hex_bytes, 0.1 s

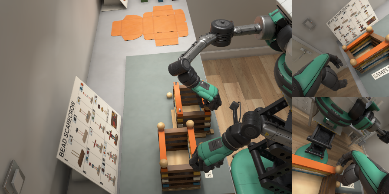R 162 875 889, 1 100 1, 97 -1 -24, 23, tips 15 26 124, 24 64 126, 6 65 125, -10 40 66, -21 40 59. L 117 836 584, 0 100 1, 100 0 2, 44, tips 15 -17 125, 24 -76 125, 6 -77 125, -10 -40 66, -22 -39 59. Base. Camera 1886, -6 67 74, 100 10 0

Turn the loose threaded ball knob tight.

8008087FC7FA801AB2ECD80080080080080080080080080080080080080C8007EF8008008008008008008A2800800800800800800800800800800800800800800800800800800
